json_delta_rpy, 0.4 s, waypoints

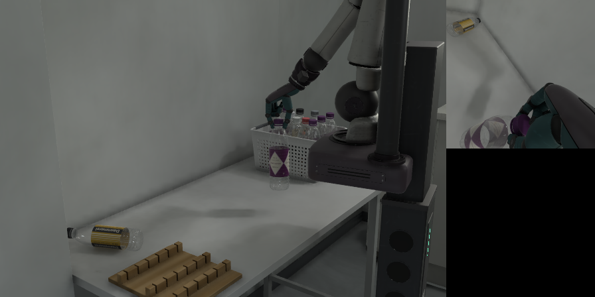R 328 -86 1040, 0 0 -100, 97 24 0, 12, tips 15 26 124, 15 62 126, 7 43 72, -10 41 64, -21 39 58. Base. Camera -303 1418 1453, 46 -84 -29, -88 -48 -2

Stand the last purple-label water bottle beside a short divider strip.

{"arm": {"position": {"x": 46.9, "y": -66.3, "z": 59.6}, "rotation": {"roll": -0.8, "pitch": -0.7, "yaw": -10.9}, "grip": 0.00, "thumb": {"thumb_x": 0.0, "thumb_y": 6.1, "thumb_z": -0.9}, "index": {"index_x": 0.5, "index_y": -5.3, "index_z": -0.9}, "middle": {"middle_x": 0.0, "middle_y": 0.6, "middle_z": -2.4}, "ring": {"ring_x": 0.0, "ring_y": 0.0, "ring_z": -2.4}, "little": {"little_x": 0.0, "little_y": 0.5, "little_z": -1.5}}}
